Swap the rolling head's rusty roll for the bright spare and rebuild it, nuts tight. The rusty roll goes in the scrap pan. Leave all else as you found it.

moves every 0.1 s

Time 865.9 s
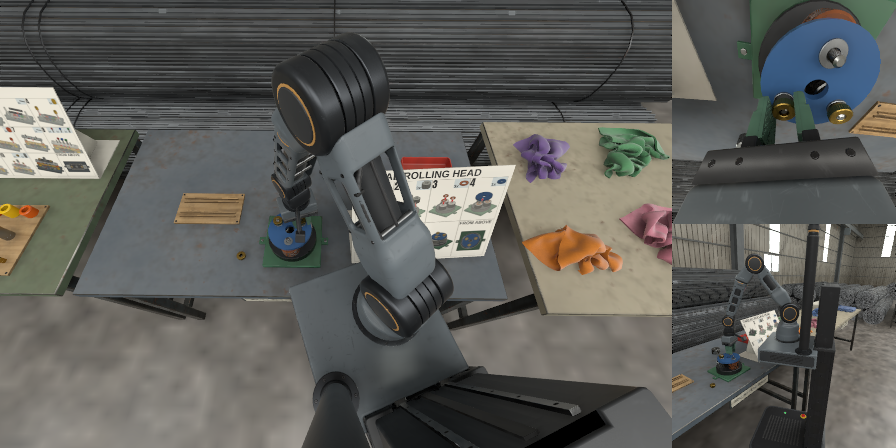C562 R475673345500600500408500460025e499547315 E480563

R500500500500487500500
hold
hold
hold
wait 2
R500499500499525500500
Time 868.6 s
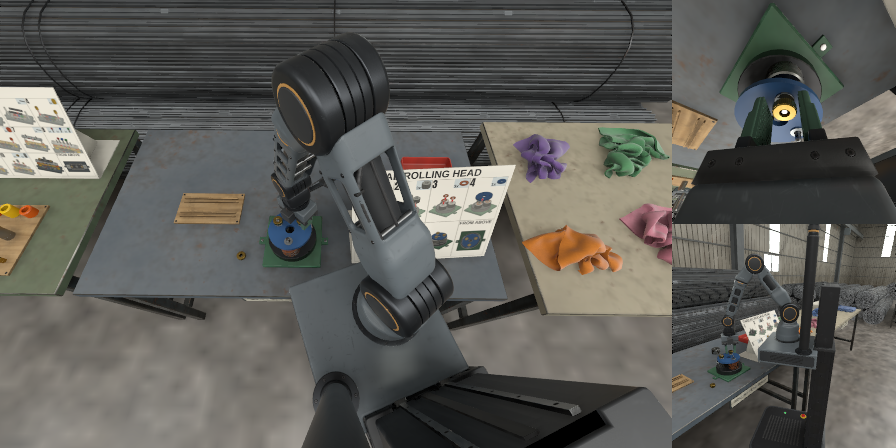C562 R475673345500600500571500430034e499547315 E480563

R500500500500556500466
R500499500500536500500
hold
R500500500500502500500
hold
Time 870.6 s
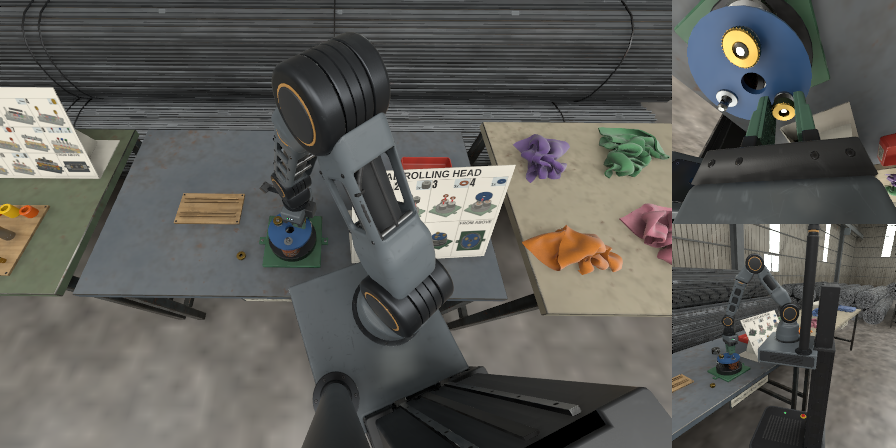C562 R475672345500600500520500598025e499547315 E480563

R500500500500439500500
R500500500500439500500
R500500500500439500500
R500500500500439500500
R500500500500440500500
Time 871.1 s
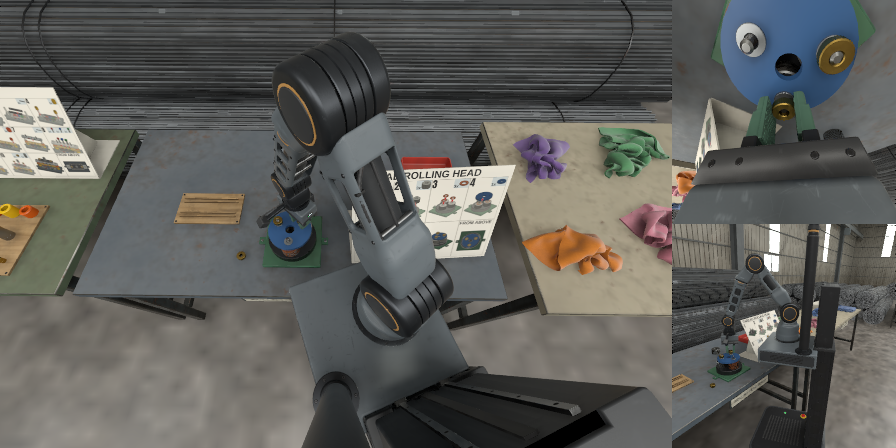C562 R475672345500600500420500560025e499547315 E480563

R500500500500440500500
R500500500500439500500
R500500500500439500500
R500500500500444500510
R500500500500464500509
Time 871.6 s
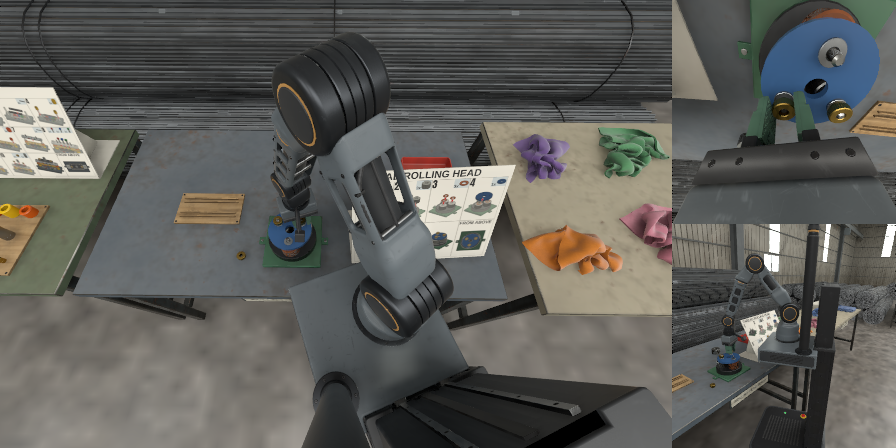C562 R475672345500600500408500460025e499547315 E480563

hold
hold
hold
hold
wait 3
R500500500499524500500
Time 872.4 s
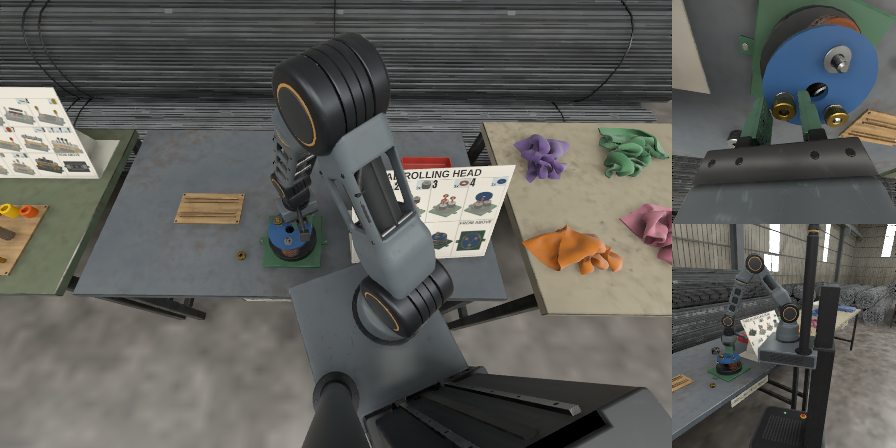C562 R475672345500600500410500456034e499547315 E480563

R500500500499549500500
R500500500500560500500
R500500500500561500500
R500499500500561500500
R500500501500561499500
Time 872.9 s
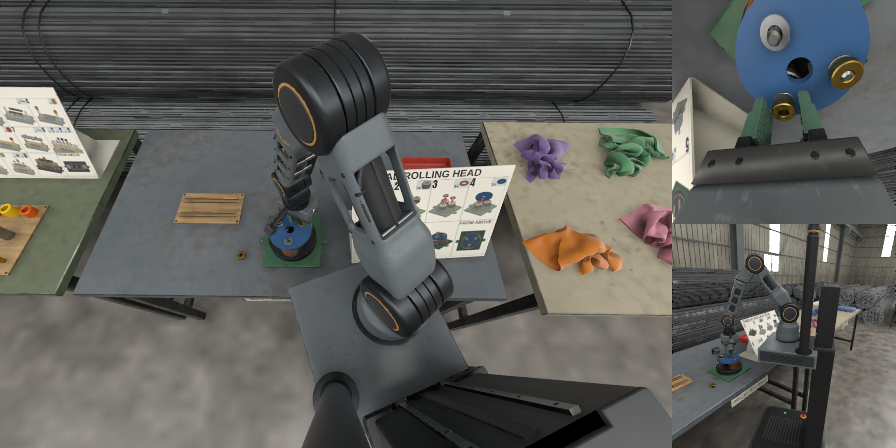C562 R475672345499600499410500544034e500547315 E480563

R500500500500561499500
R500500500500560500500
R500500500500560500500
R500500500500560499500
R500500500500561499500
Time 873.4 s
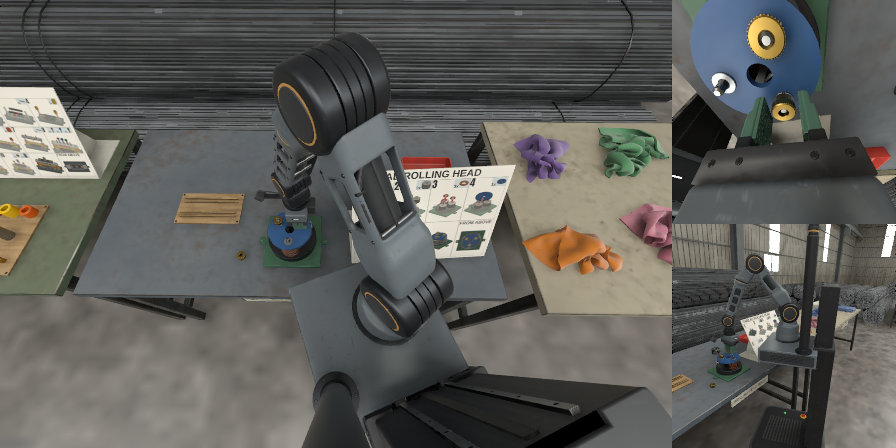C562 R475672345500600500511500599034e499547315 E480563

R500500500500561500500
R500500500500561500500
R500500500500560500500
R500500500500561500500
R500500500500561500500
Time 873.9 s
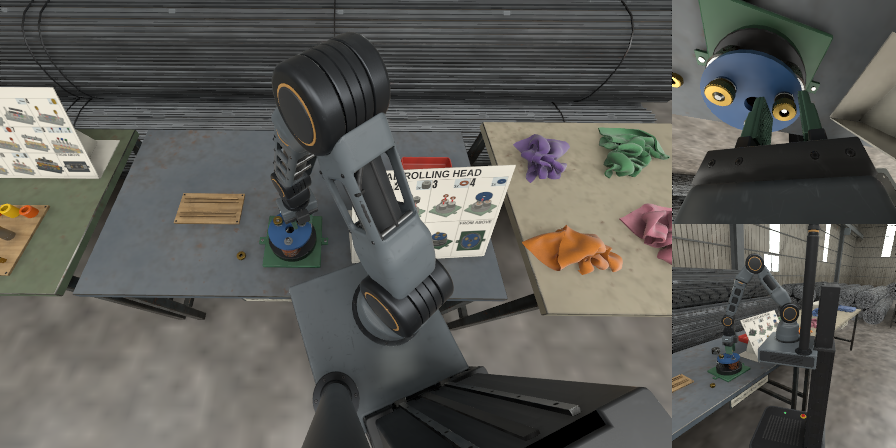C562 R475672345500600500594500534034e500547315 E480563

R500500500500561500500
R500500500500560500500
R500500500500561500500
R500499500500561500500
R500499500500560500500
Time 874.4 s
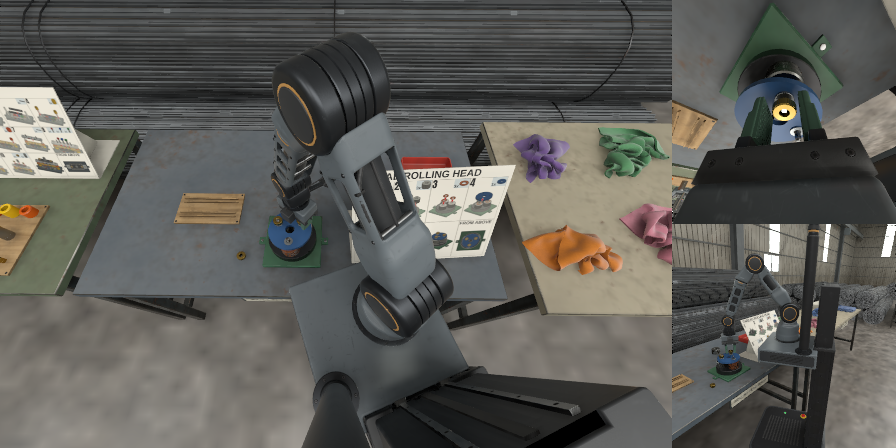C562 R475672345500600500571500430034e500547315 E480563

R500500500500561500500
R500501500500561500500
R500500500500557500466
R500500500500536500500
hold
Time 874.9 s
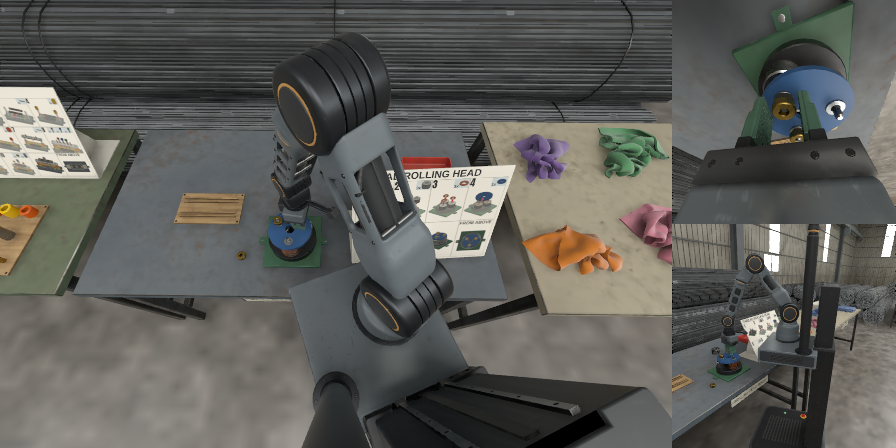C562 R475672345500600500482500402033e500547315 E480563

hold
hold
hold
hold
hold
R500500500500475500500
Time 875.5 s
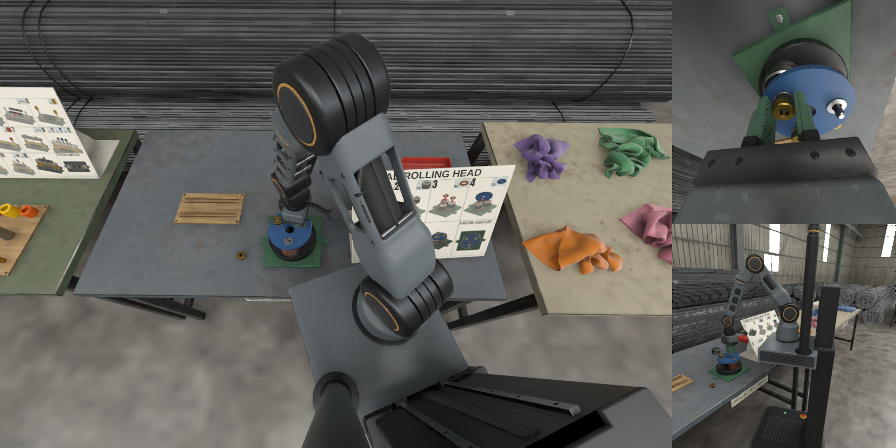C562 R475672345500600500484500401025e499547315 E480563

R500499500500450500500
R500499500500440500500
R500499500500441500500
R500499500500440500500
R500499500500439500500
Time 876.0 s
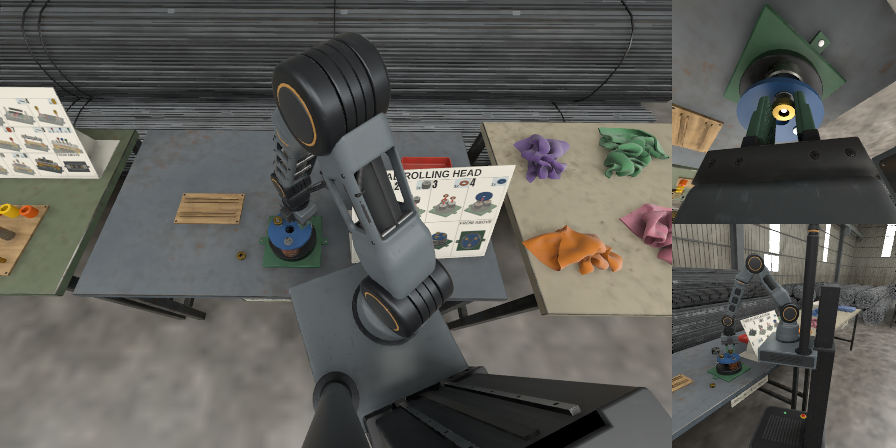C562 R475672345500600500580500440025e499547315 E480563

R500499501500439500500
R500499501500439500500
R500499501500439501500
R500500501500440501500
R500500501500440500500
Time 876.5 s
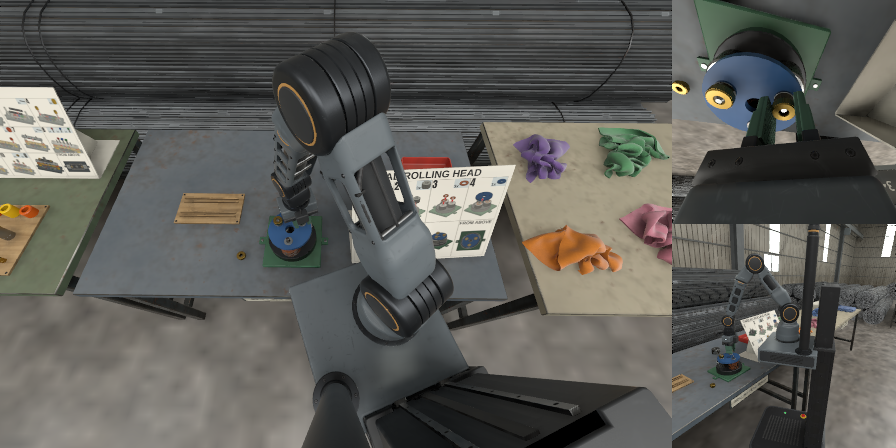C562 R475672345500600500589500547025e500547315 E480563

R500500501500439500500
R500500501500439501500
R500500500500439501500
R500499500500440501500
R499499500500439500500
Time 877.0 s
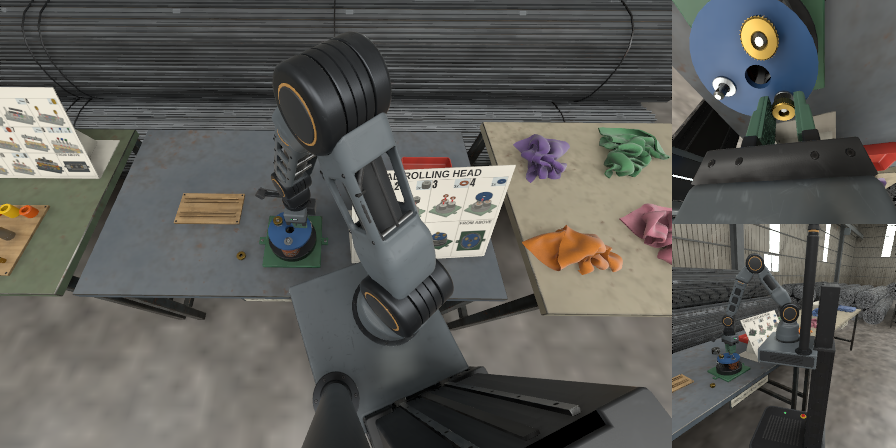C562 R476672345500600500497500600025e500546315 E480563

R500499500500440500500
R500499500500440500500
R500499500500439500500
R500499500499439501500
R500499500500439500500
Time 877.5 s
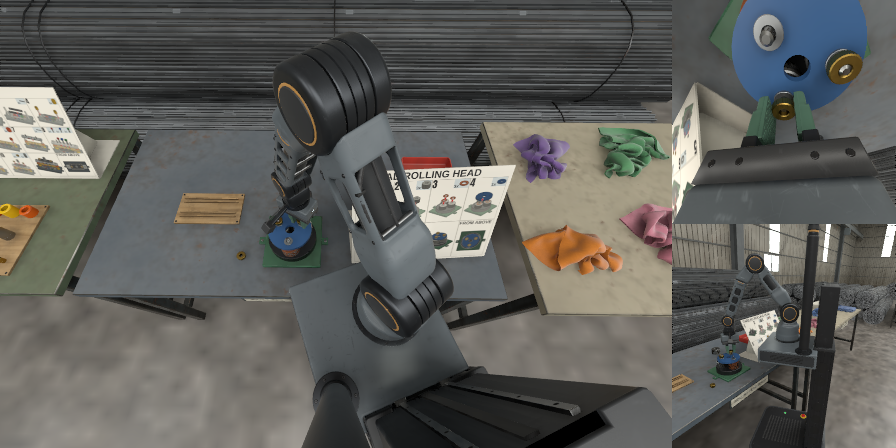C562 R475672345500600500409500541025e500546315 E480563

R500499500500440500500
R500498500500440500500
R500496500500444501500
R500497500500464500500
R500499500500487500500
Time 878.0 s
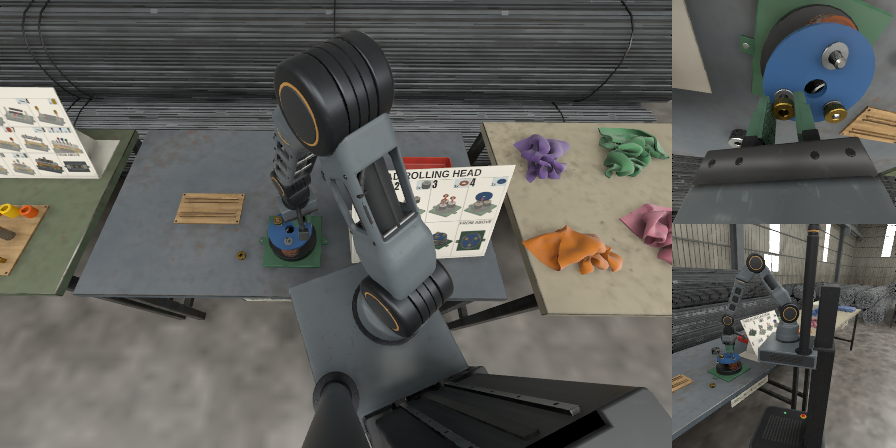C562 R475671345500600500409500457025e500546314 E480563

R500500500
R500500500500500500500
hold
R500498500
R499487500500501500500
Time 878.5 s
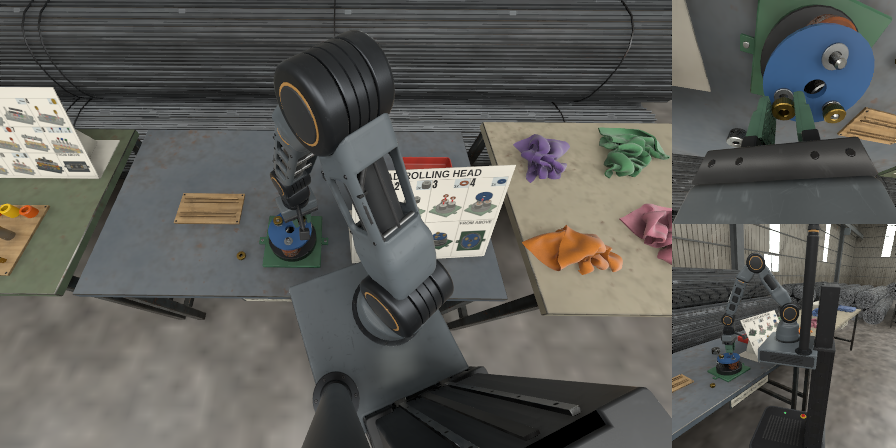C562 R475670345500600500410500456025e500546314 E480563

R495476499500506500500
R479475498500523500500
R461480498500540500500
R450492498499551500500
R447504497499556500500
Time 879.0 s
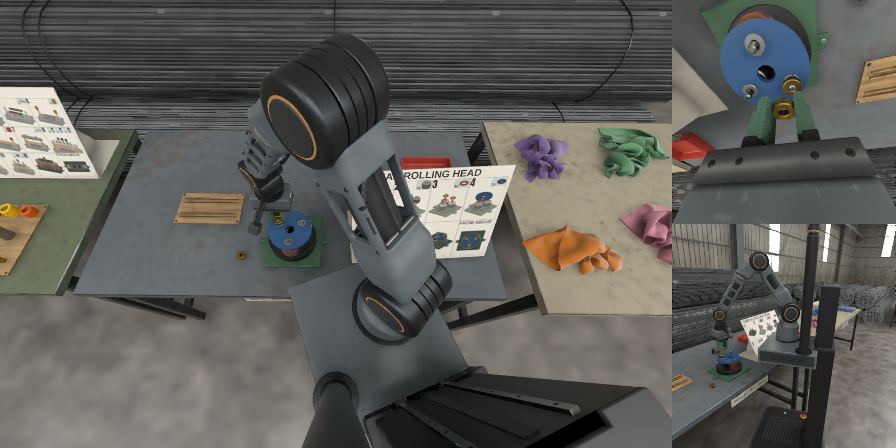C562 R458661344500600500401500516025e498544308 E480563

R446513496500557500500
R445517496500557500500
R445521496500557500500
R446525497500557501500
R447529497500557501500
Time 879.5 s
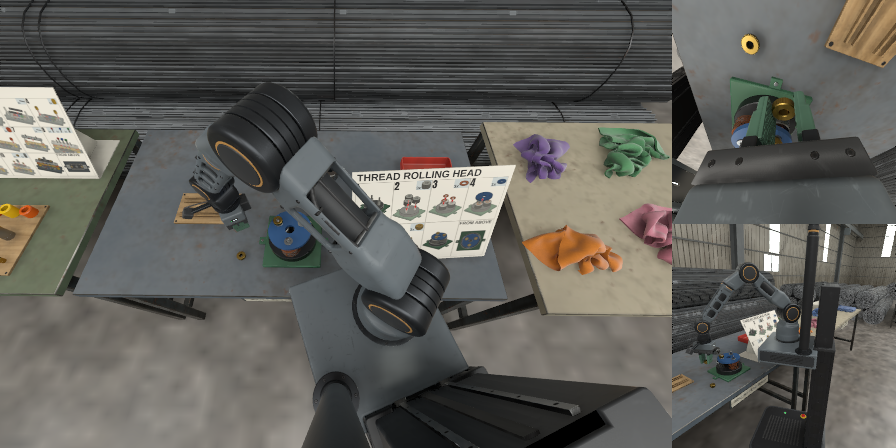C562 R429672342500600500465501594025e480558311 E480563

R447533497500556500500
R451537497500551500500
R457540497501545500500
R471537498501532501500
R483533499500519501500
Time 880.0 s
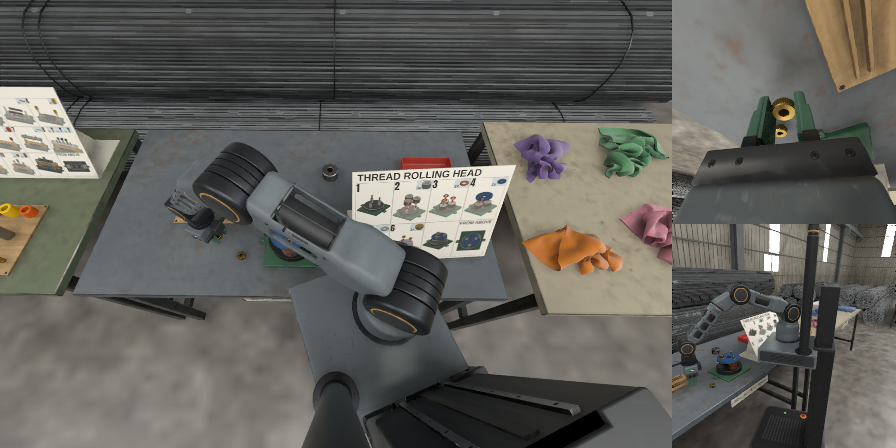C562 R408691341501600500541500591025e464582312 E480563

R492525501500509501500
R498518501500503501515
R500509501
R501503500
hold
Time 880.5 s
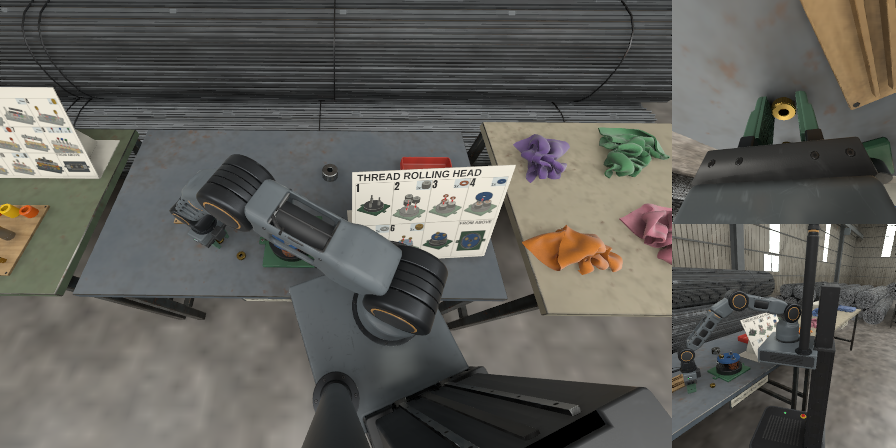C562 R407697341500600500545501589034e462589312 E480563

hold
hold
hold
hold
R501487501500501500500
R504475501500506500500
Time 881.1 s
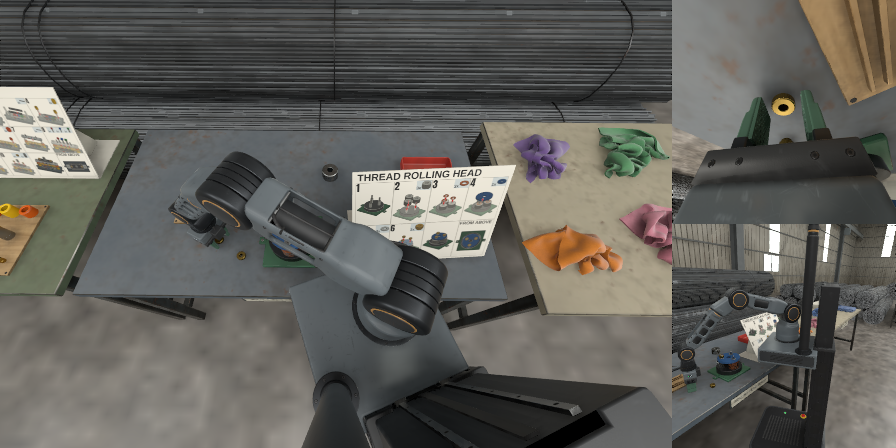C562 R407694341499600500546501589040e462588312 E480563

R514466502500524500500
R524466502500542499500
R530468503500552499500
R532472503500557499500
R532477503500557500500
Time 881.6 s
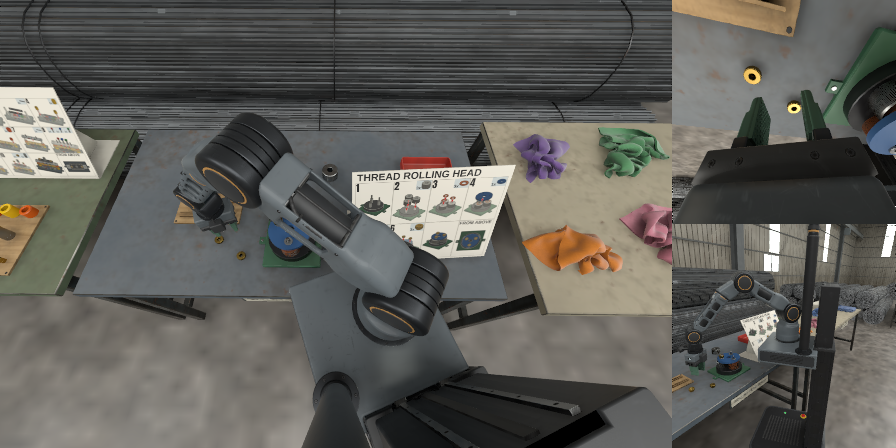C562 R419679342500600500594500535040e471569311 E480563

R532480503500557500500
R533481503499557499500
R532482503499557499500
R532485503500557499500
R532486503500557499500
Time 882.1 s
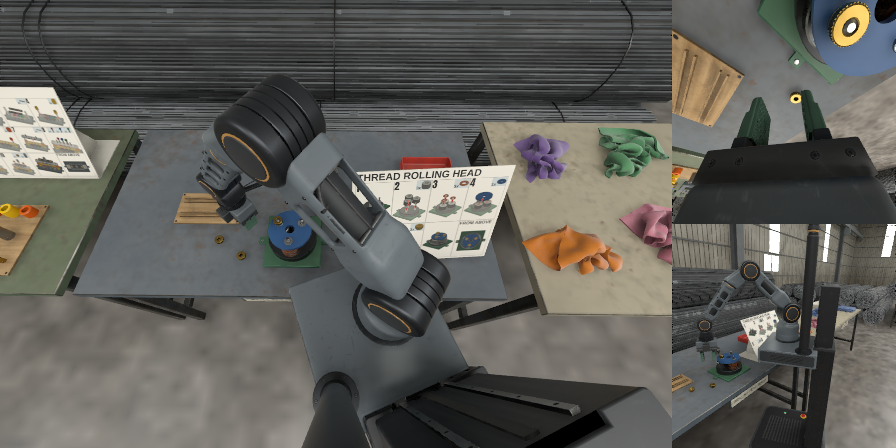C562 R436669344500600500577500436040e482555311 E480563

R532488503500557500500
R532490503500557500500
R531494502500557499500
R530498502500555499500
R526508503500547499500
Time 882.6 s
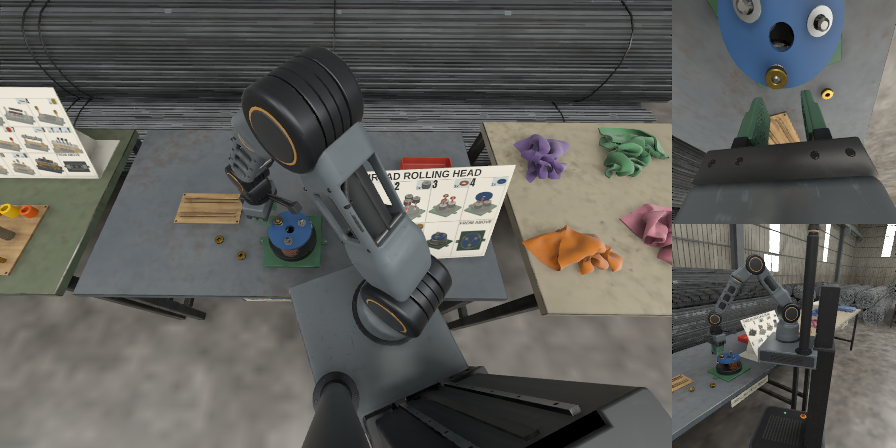C562 R454665345500600500474500403040e493548310 E480563

R520517502500535500500
R511522501500520500500
R504520500500507500460
R501512500
R500504500
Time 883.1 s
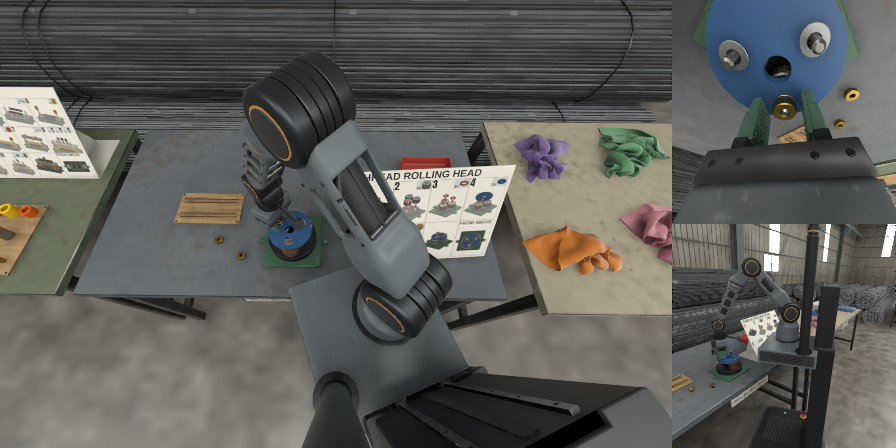C562 R458674345500600500451500413040e491551314 E480563

hold
hold
hold
hold
hold
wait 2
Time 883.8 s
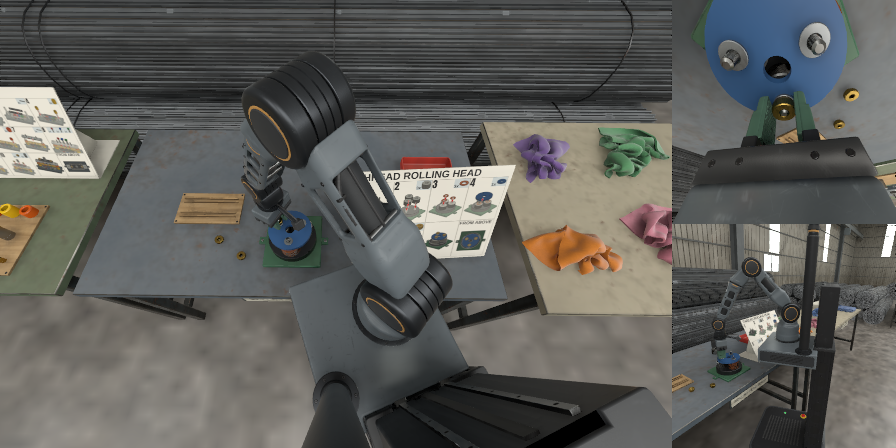C562 R458674345500600500451500413025e491551314 E480563

R500500500500475500500
R500500500500450500500
R500500500500440500500
R500500500500440500500
R500500500500440500500
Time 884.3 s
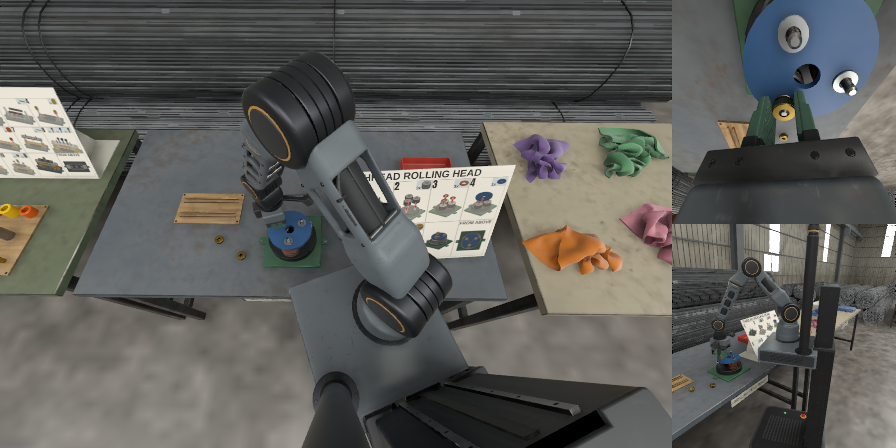C562 R458674345500600500528500404025e491551314 E480563

R500500500500439500500
R500500500500439500500
R500500500500439500500
R500500500500440501500
R500500500500440501500
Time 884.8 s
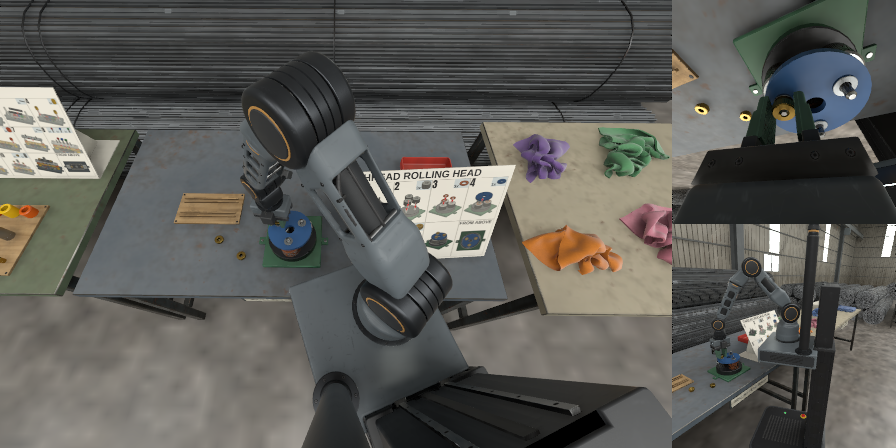C562 R458673345500600500599500484025e491551314 E480563

R500500500500439500500
R500500500500439500500
R500500500500439501500
R500500500500440501500
R500500500500440500500
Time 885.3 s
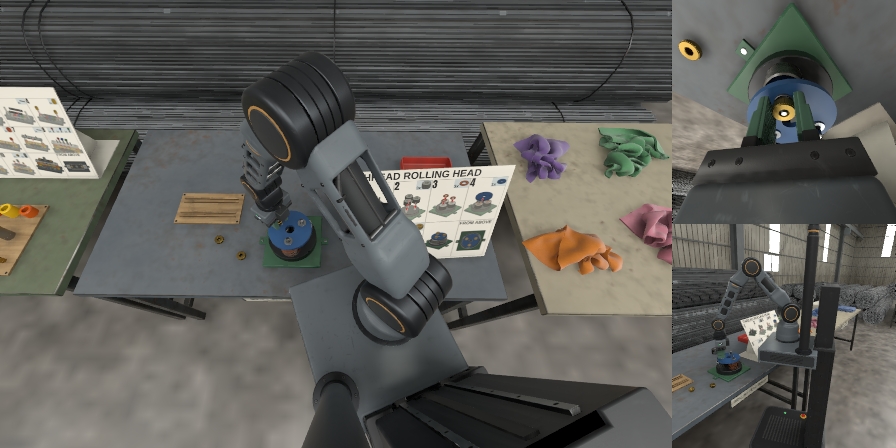C562 R458673345500600500549500587025e491551314 E480563

R500500500500439500500
R500499500500439500500
R500499500500439500500
R500500500500439500500
R500500500500439500500
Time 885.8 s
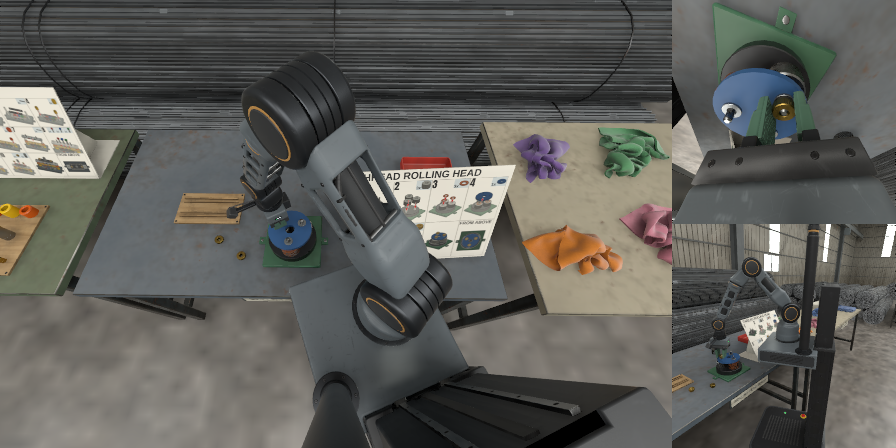C562 R458673345500600500442500582025e491551314 E480563

R500500500500440500500
R500500501500439500500
R500500501500439500500
R500500501500439500500
R500500501500439500500
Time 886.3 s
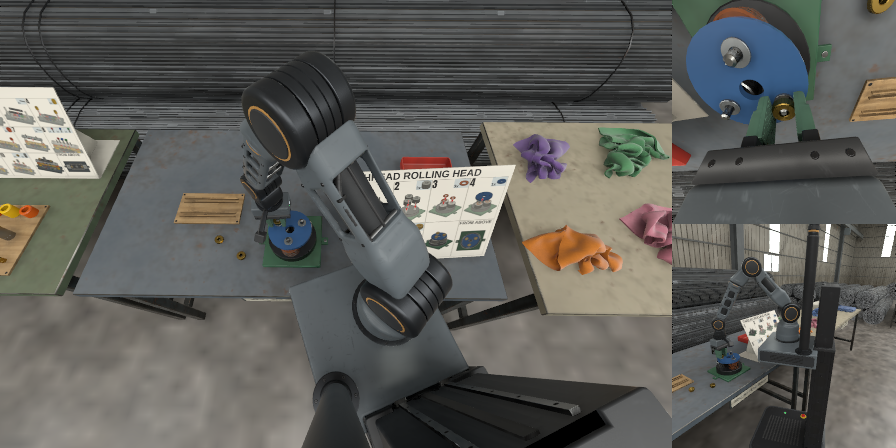C562 R458673345500600500400500495025e491551314 E480563

R500500501500444500510
R500500501500464500509
R500500501500487500500
hold
hold
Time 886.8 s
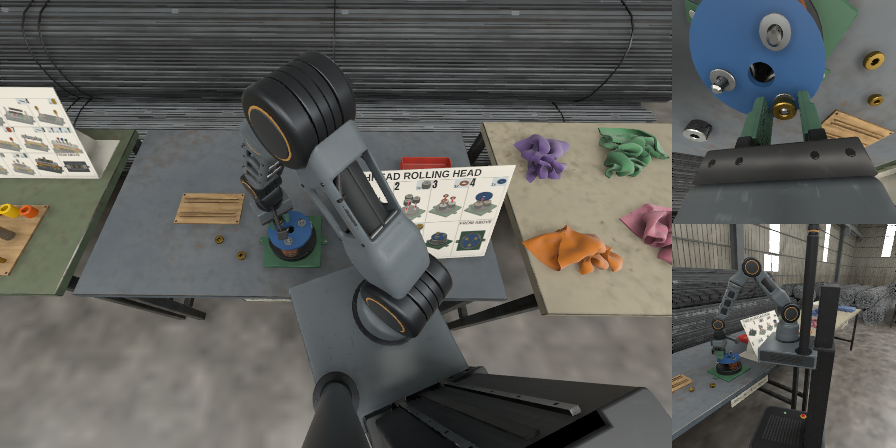C562 R458673346500600500417500444034e491551314 E480563

hold
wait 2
R500500499499525500500
R500499499499549500500
R500499500500559500500
R500500500500560499500
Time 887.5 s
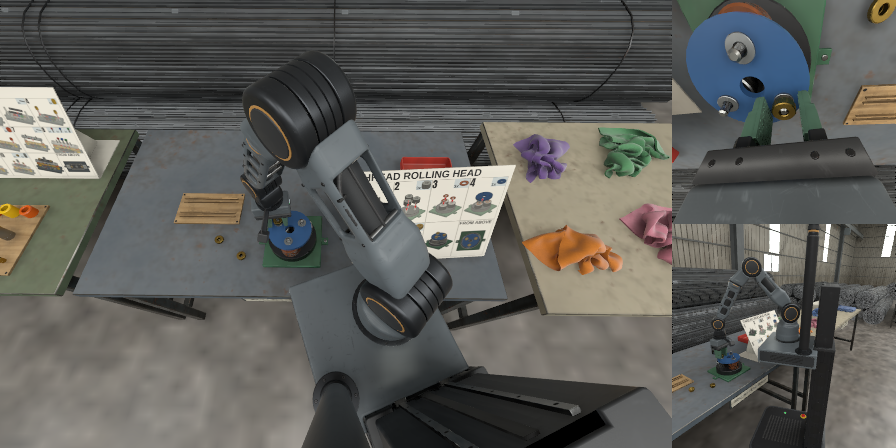C562 R458673345500600500400500498034e491551314 E480563

R500500500500560499500
R500500500500560500500
R500500500500561500500
R501500500500560499500
R500500500500561499500
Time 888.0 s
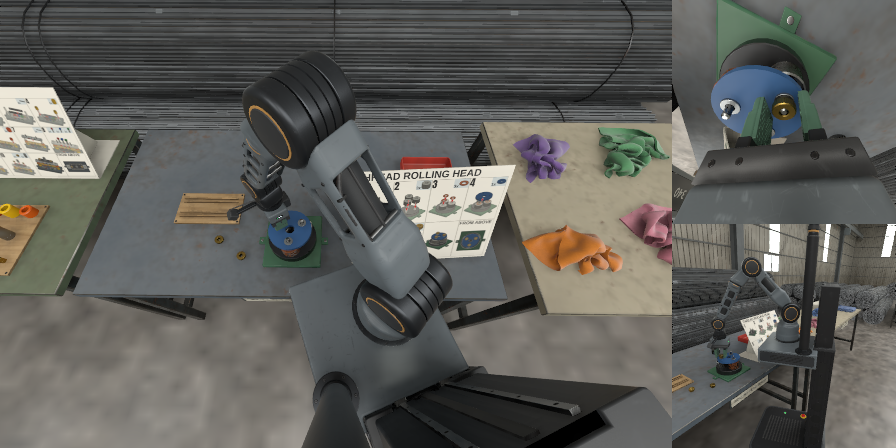C562 R458673345500600500455500589034e491551314 E480563

R500500500500560500500
R500500500500560500500
R500500500500560500500
R500500500500561499500
R500500500500561499500
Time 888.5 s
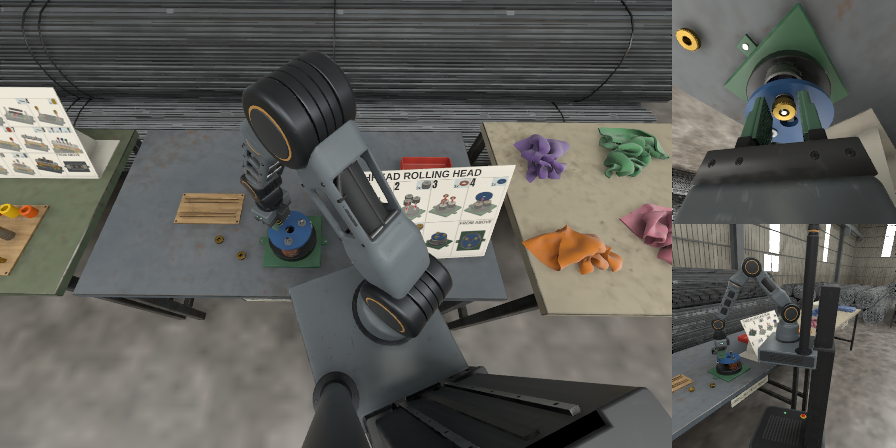C562 R458673345500600500550500586034e491551314 E480563

R500500500500561500500
R500500500500561500500
R500500500500560500500
R500500500500560500500
R500500500500561500500
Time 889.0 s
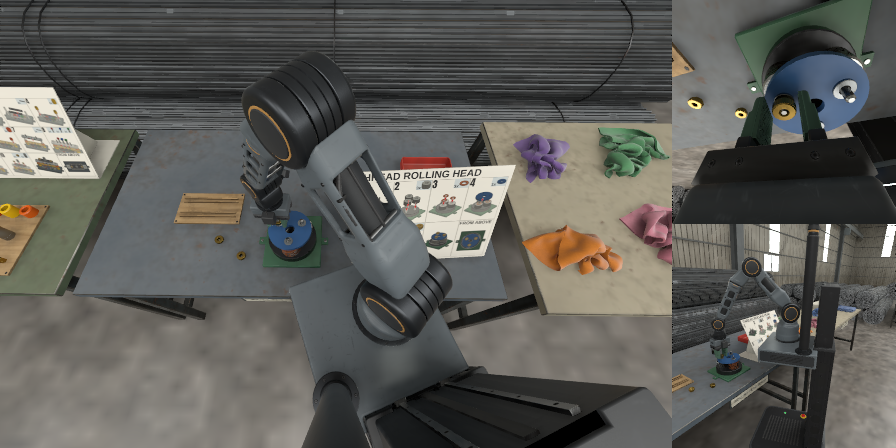C562 R458673345500600500598500481034e491551314 E480563

R500500500500560500500
R500500500500561500500
R500500500500556500466
R500500500500536500500
hold
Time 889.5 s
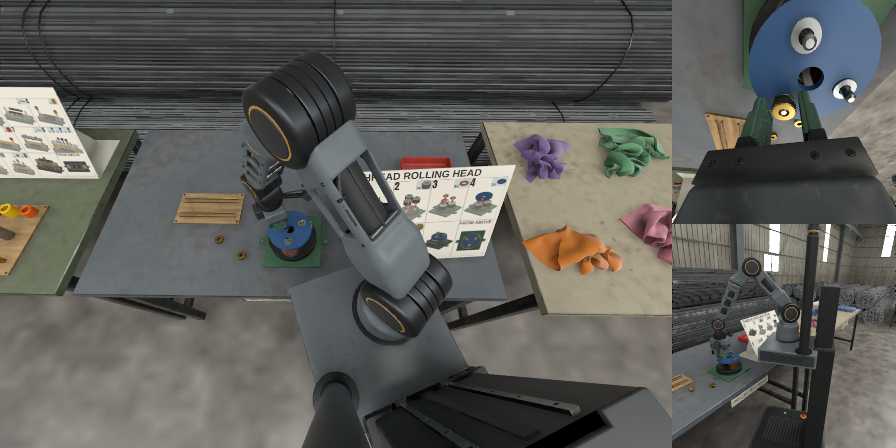C562 R458673345500600500540500408034e491551314 E480563

R501500500500502500500
hold
hold
R501500500500496500500
R501500500500475500500
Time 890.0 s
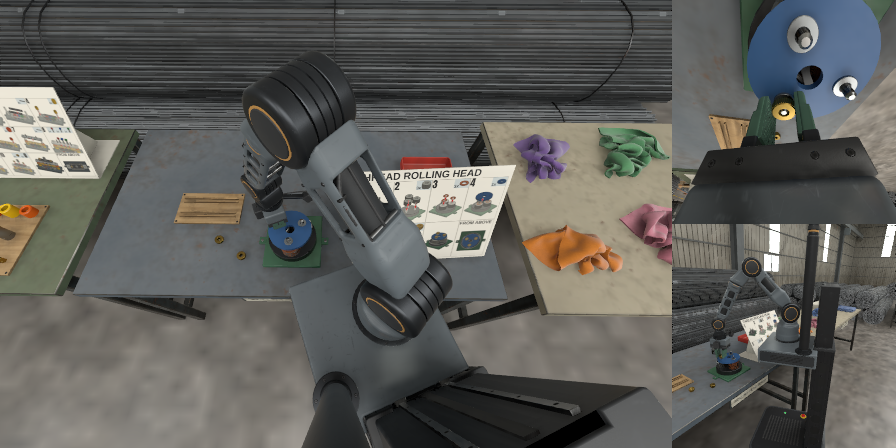C562 R458673345499600500540500408026e491551314 E480563

R501499500500453500500
R501499500500441500500
R500499500500439500500
R500499500500438500500
R500499501500440500500
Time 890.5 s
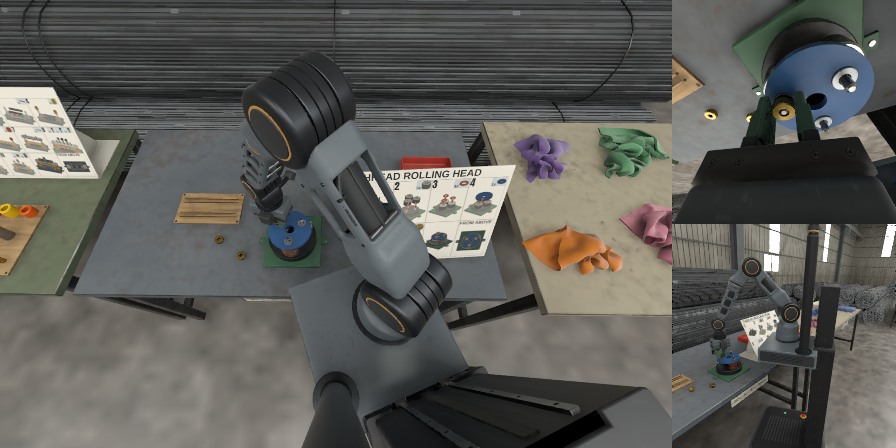C562 R458673345500600500599500484026e491551314 E480563

R500499501500439500500
R500499501500440501500
R500499501500439501500
R500499501500440501500
R500499500500440501500
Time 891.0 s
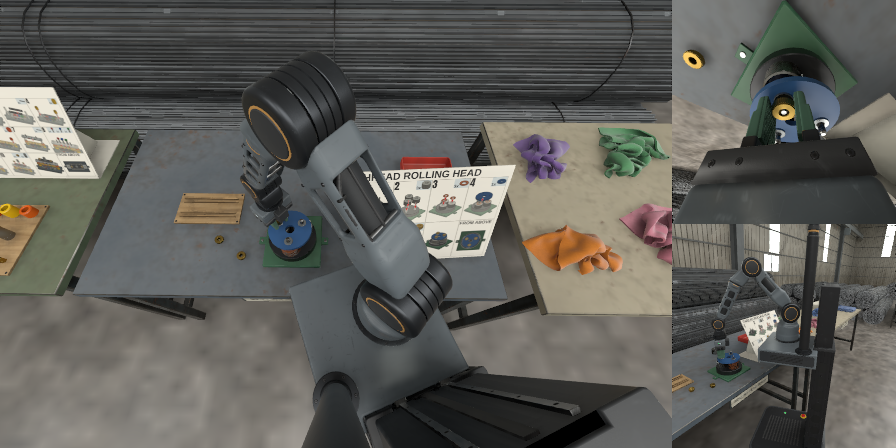C562 R458673345500600500558500582026e491551314 E480563

R500499500500439501500
R500499500500440500500
R500499500500440500500
R500499500499439500500
R500499500499439500500
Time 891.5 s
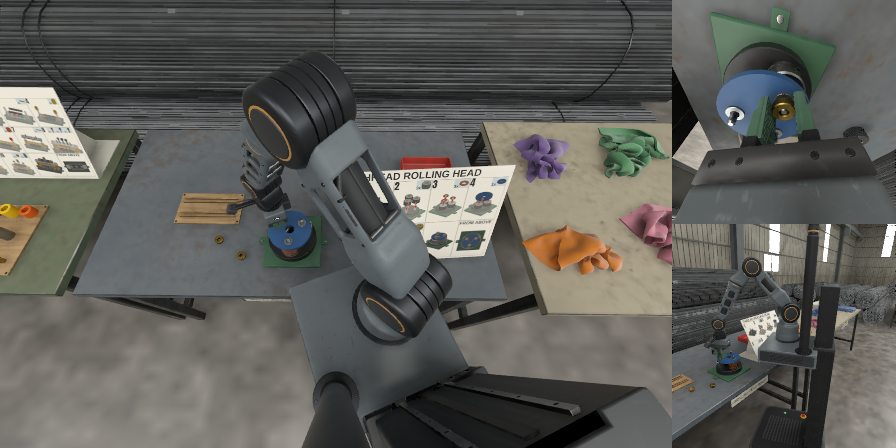C562 R458673345500600500451500587026e491551314 E480563

R500499500500440500500
R500499500500440500500
R500499500500440500500
R500499500499439501500
R500499500499439501500
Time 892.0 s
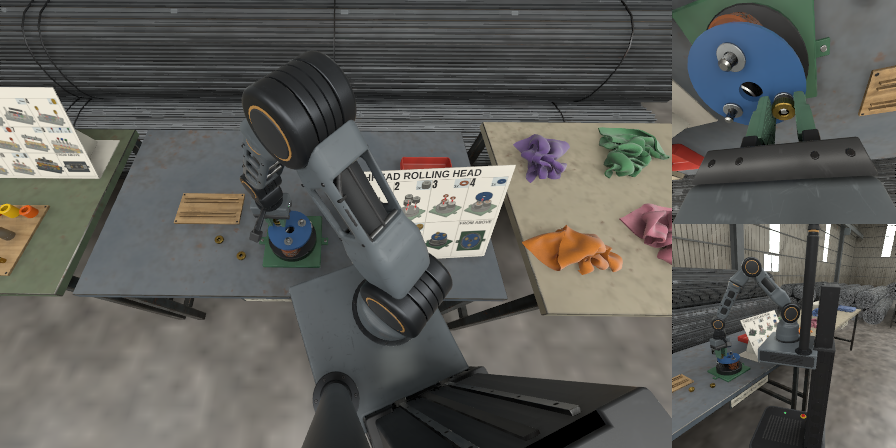C562 R458673345500600500400500495026e491551314 E480563

R500499500500444500510
R500500500500464500508
R500500500500487501500
hold
hold
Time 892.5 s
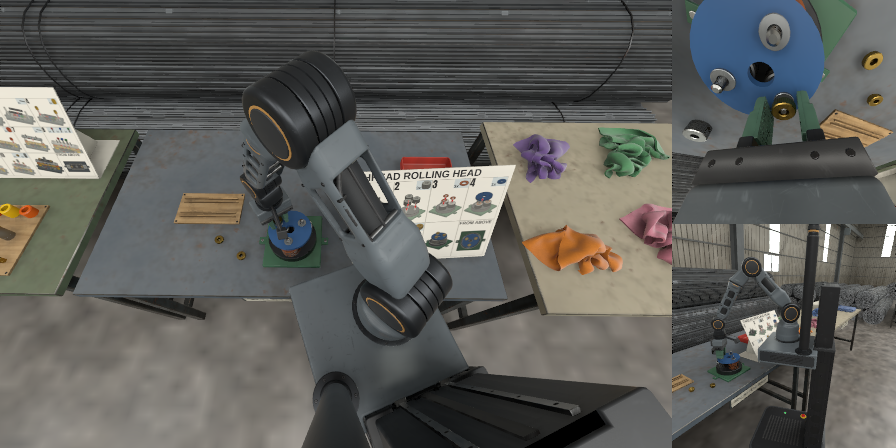C562 R458673345500600500417500444036e491551314 E480563

hold
hold
hold
R501500500500525500500
R501500500500549499500
R500499500500560499500
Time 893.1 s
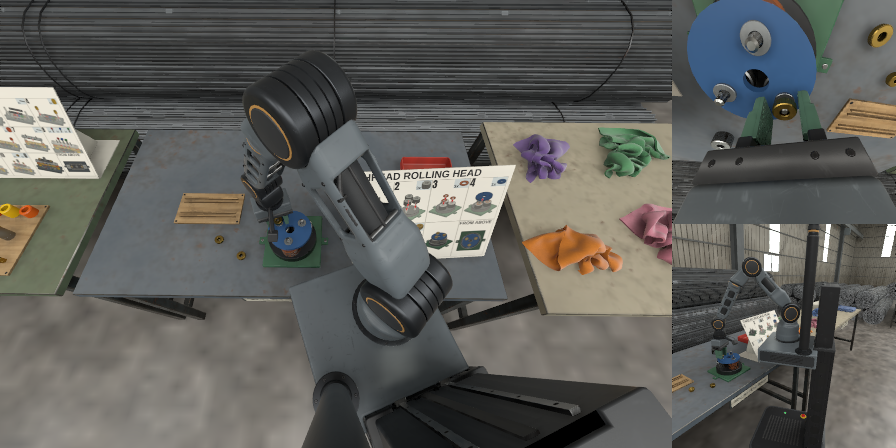C562 R458673345500600500403500476034e491551314 E480563

R499500499500561500500
R500500500500561500500
R501500500500561500500
R500500500500560499500
R500500500500560499500
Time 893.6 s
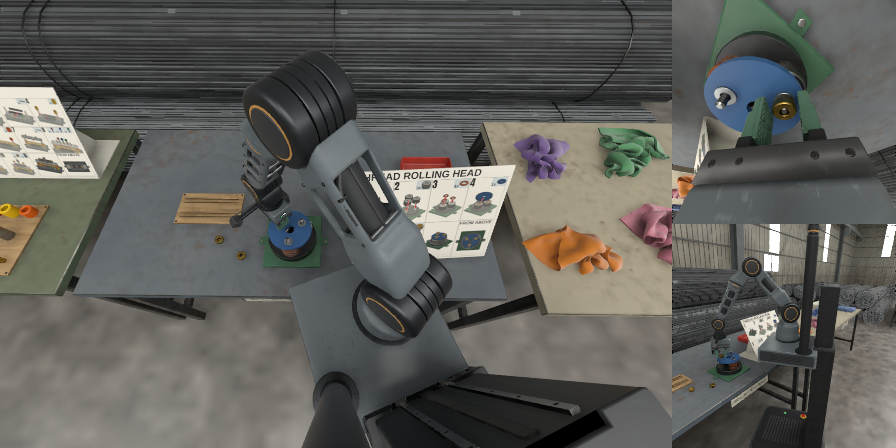C562 R458673345500600500436500577034e491551314 E480563

R500500500500561500500
R500500500500561500500
R500500500500560500500
R500500500500560500500
R500500500500560500500
